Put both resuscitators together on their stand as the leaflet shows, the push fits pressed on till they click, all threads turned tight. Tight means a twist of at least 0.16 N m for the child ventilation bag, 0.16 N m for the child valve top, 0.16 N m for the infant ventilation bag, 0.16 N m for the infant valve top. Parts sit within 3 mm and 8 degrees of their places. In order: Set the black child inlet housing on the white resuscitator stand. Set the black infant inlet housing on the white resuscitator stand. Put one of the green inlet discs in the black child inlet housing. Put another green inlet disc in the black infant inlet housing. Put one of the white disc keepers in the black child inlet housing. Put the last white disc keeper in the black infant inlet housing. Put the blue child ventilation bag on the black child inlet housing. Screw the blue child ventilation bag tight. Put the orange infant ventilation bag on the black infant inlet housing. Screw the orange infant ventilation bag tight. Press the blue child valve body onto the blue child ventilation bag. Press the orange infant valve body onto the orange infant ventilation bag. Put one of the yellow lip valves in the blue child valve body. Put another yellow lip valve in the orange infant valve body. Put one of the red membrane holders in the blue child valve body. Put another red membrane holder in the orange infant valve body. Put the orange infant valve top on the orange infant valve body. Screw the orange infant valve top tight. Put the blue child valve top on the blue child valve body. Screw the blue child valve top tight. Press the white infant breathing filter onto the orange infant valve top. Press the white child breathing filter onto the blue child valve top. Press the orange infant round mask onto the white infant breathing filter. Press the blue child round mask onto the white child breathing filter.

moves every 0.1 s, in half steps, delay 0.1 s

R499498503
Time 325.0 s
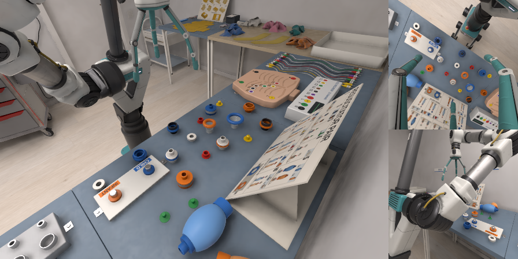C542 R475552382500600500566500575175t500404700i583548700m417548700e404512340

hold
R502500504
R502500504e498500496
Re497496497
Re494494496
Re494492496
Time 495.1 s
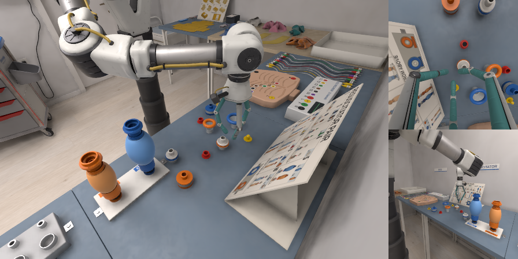C542 R529608368500600500492500600029t500479700i518510699m482511700e438532364

R591552577
R580554569
R558552551
R534546532
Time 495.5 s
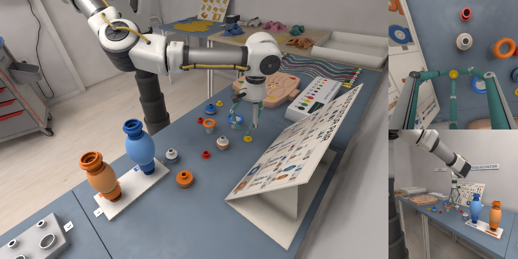C542 R544618380500600500491500600029t500479700i518510699m482511700e454534375

R514530515
hold
R501502502
hold
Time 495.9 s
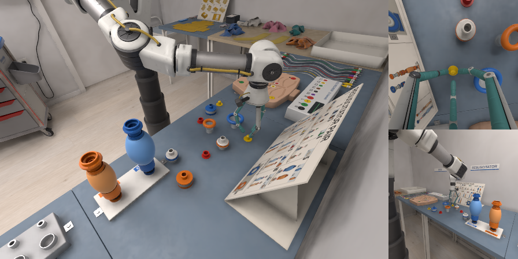C542 R547623383500600500491500600029t500479700i518510699m482511700e458536380

hold
R499512503t500502500i498499500m502499500
R499524503t500504499i495498499m505497499
R498528505t500502500i498499500m502499500
R500522504t500504500i496498500m504498500
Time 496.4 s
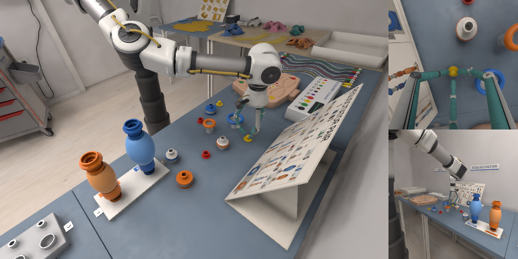C542 R547625383501600500491500600022t500482699i515509699m485509699e459537381

R500512504t500504501m503498501
Rt500505500i496498500m504498500
Rt500505500i496498500m504497500
Rt500506500i496498500m505497500
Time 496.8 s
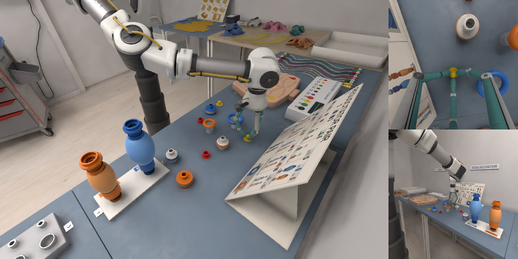C542 R547628383501600500491500600014t500487700i512507699m488507700e459538382

Rt500501500i501500500
Rt500504498i496497498m505497498
Rt500508496i490493495m510494495
R498494501i489494496
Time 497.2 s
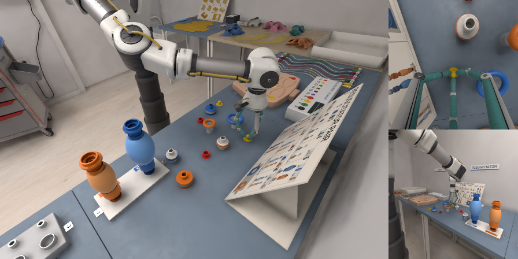C542 R547628383501600500491500600011t500489700i512507699m490506700e459538382

R494474501
R487448497t500507498
R468422490
R443408482
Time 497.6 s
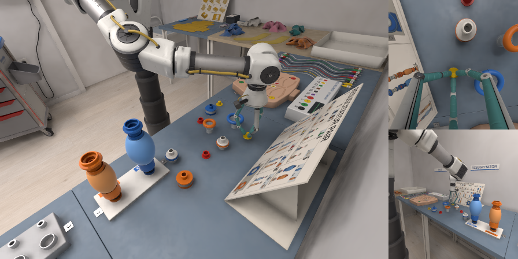C542 R546623383501600500491500600010t500489699i511507699m491506699e458537380

R421404473501500502500
R405406468
R396412463t500509497i488493496m511493495
R390416462t500510497i487492495m512493495
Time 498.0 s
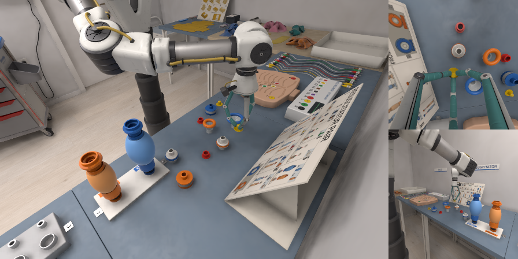C542 R533608377501600500491500600010t500489699i511507699m491506699e446533369

R388420461m513492494
R388424461
R386426462i486491494
R386428462
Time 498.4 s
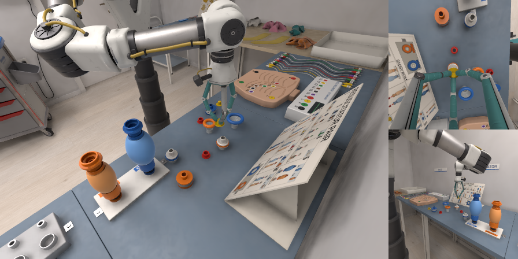C542 R514594370501600500491500600010t500489699i511507699m491506699e428528358

R385428460
R385430460
R382432459
R382434459
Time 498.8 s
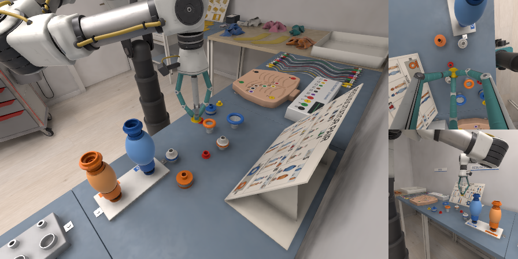C542 R495583362501600500491500600010t500489699i511506699m491505699e409522352

R381436460
R381436460
R380440458
R382446459
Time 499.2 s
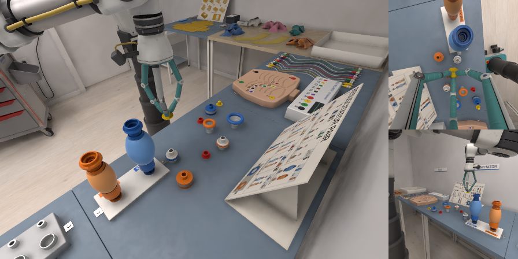C542 R474572355501600500491500600010t500489699i511506699m491505699e389516350

R393460463
R410478470
R437502478
R462520488
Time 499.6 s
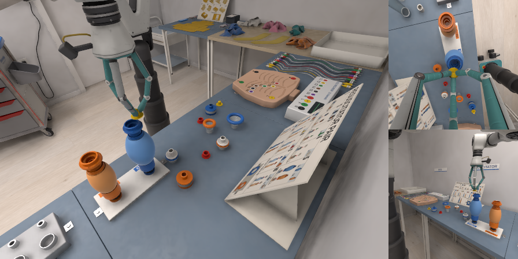C542 R457566348501600500491500600010t500489699i511506699m491505699e371509352

R482520496
R494512501
hold
hold
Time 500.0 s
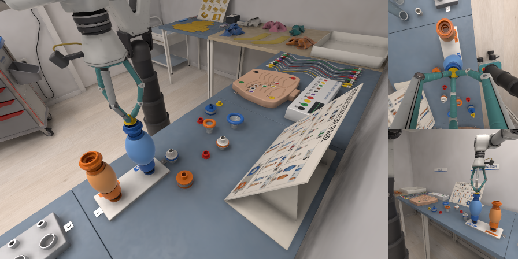C542 R453569347500600500491500600010t500489699i511506699m491505699e366508354

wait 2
R502500504
R505502504
R505506504
R502508504
R499512503
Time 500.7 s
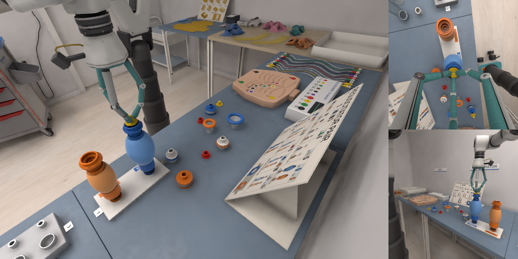C542 R454570347500600500491500600010t500489699i511506699m491505699e366509354

R499512503
R499512503
R502512504t501511496m512493495
R500512504
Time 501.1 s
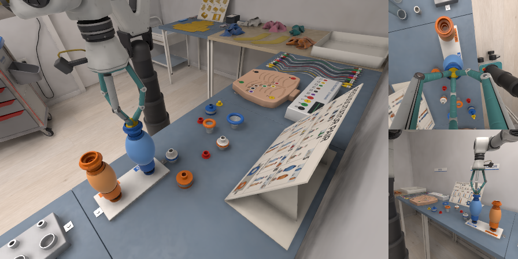C542 R454573347500600500491500600010t500489699i511506699m491505699e366509354

R500510504
R499498503
Ri487492495
hold
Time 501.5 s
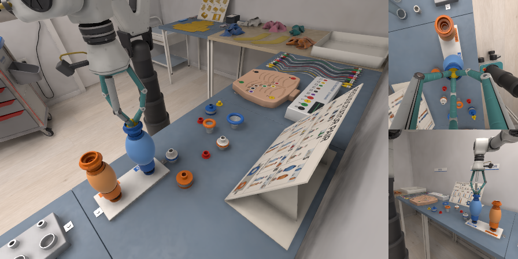C542 R454574347500600500491500600009t500489699i511506699m491506699e366509354

hold
R500498504
hold
Rt501510496i488492495m511493495
Rt500505499i494496498m505497498
Rt500499500i500500501m500500501
Ri501500500m499500500
Rt500499500i501501500m499501500
Rt500498499i502501499m498501499
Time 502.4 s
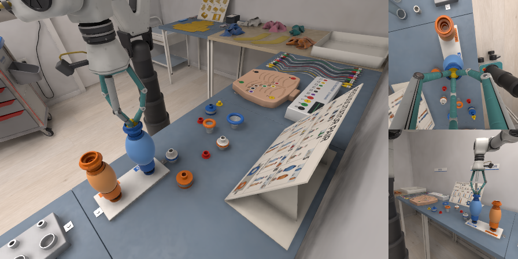C542 R454573347500600500491500600013t500487699i512507699m489506699e366509354

Rt500501500i500500499m500500499
R500484504t500495500i504502500m495503500
R500464504t500492501i506503501m493504501
R511458517m493504501
R525470536t500499500i501500500m499500500
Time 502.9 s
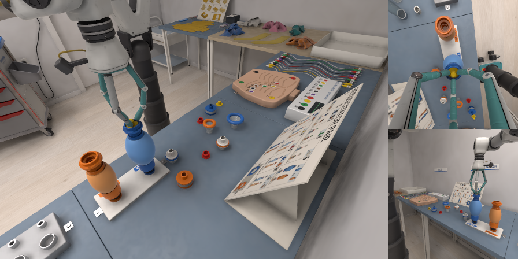C542 R454572347500600500491500600023t500482699i516509699m485509699e366509354

R544494565t500499500i501500500m499500500
R562516585i499500500
R572532600t500499500i500501500
R574540606
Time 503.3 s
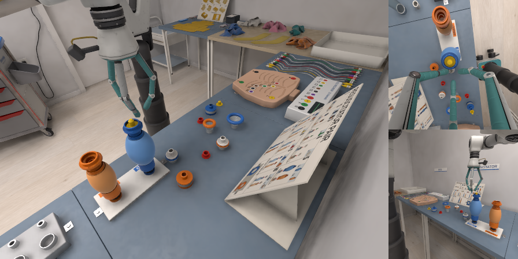C542 R460569355500600500491500600028t500479699i518510699m482510699e373511352

R575544607
R575544607
R575546607
R575546607
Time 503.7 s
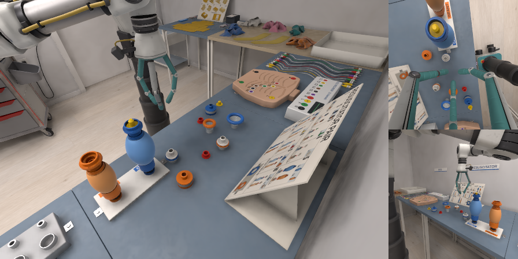C542 R472577373500600500491500600029t500479699i518511699m482510699e388519351

R575548607
R575548607
R574548606
R573548607
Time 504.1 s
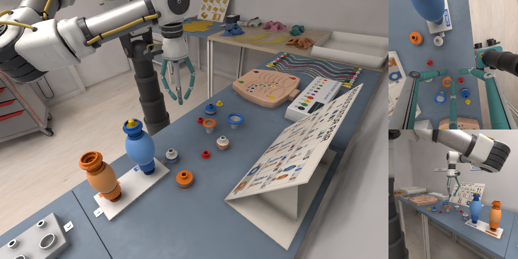C542 R485585390500600500491500600029t500479699i518511699m482510699e407528354

R573550607e599540539
R573552607
R573552604
R573554604
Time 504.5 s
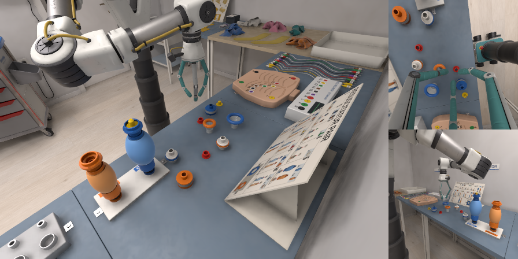C542 R498594408499600500491500600029t500479699i518511699m482510699e425536361

R573554604
R572556605
R571558603
R572560600
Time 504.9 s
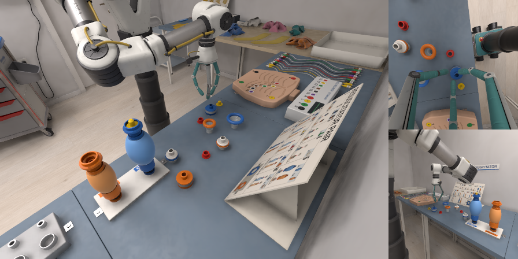C542 R510604426499600500491500600029t500479699i518511699m482510699e441542372

R566564594
R560568586
R545566567
R529560544
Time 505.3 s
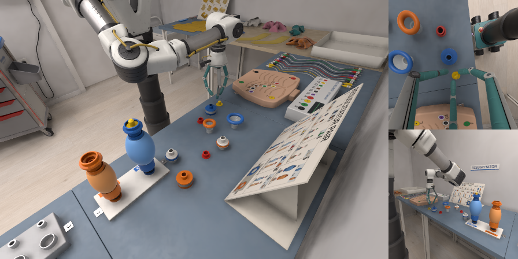C542 R521615442499600500491500600029t500479699i518511699m482510699e453548385

R514544522
R505524509
hold
hold
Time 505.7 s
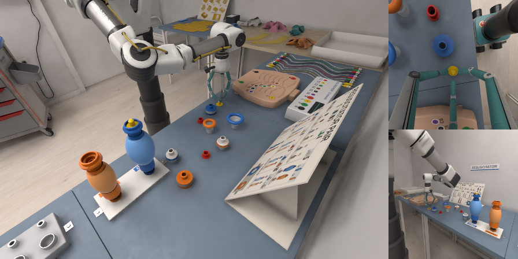C542 R525623447500600500491500600029t500479699i518511699m482510699e456551391

hold
R499500503i500499500
R499510503t500502499i498498499m503499499
R499520503t500506498i492495497m508495497
R499524503t500504500i496498500m504498500
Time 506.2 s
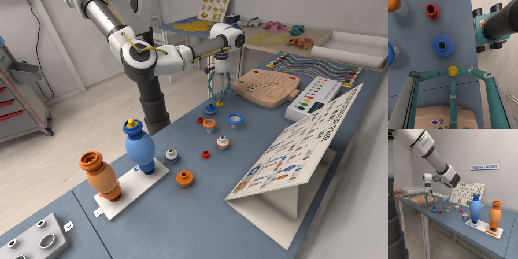C542 R525624447500600500491500600028t500479699i518510699m482510699e456551391

R499520503t500502501m502499501
Rt500501502i499500502m501500502
Rt500504501i497498501m503498501
Rt500505500i496498500m504498500
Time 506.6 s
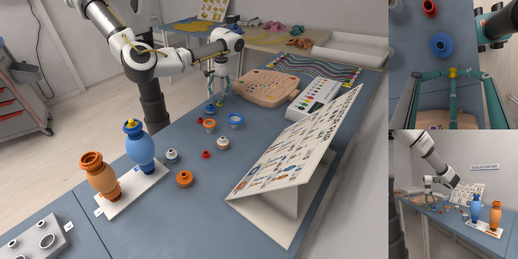C542 R525628447500600500491500600018t500484699i513508699m487508699e455553392

Rt500506500i496497500m505497500
Rt500502499i499499499m501499499
Rt500505498i494496497m506496497
Rt500509496i488493495m511493495
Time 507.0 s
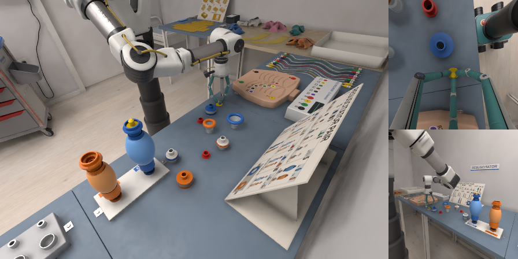C542 R525628447500600500491500600012t500488700i511507700m490507700e455553392

R501496502t500512496i485491494m514491494
R498474501
R496446497
R488416486
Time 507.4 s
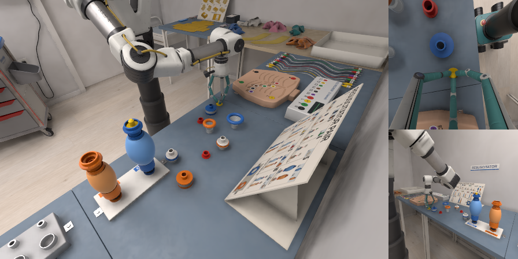C542 R525627447500600500491500600010t500489699i510506699m490506699e455552391

R476396472
R461388455
R448390439
R438400424e454436415
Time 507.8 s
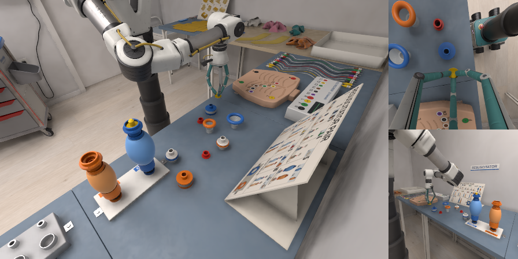C542 R522612442500600500491500600010t500489699i510506699m490506699e454547385

R432410416e443430410
R427420407e432420407
R425428406e420424413
R421432403e408430421
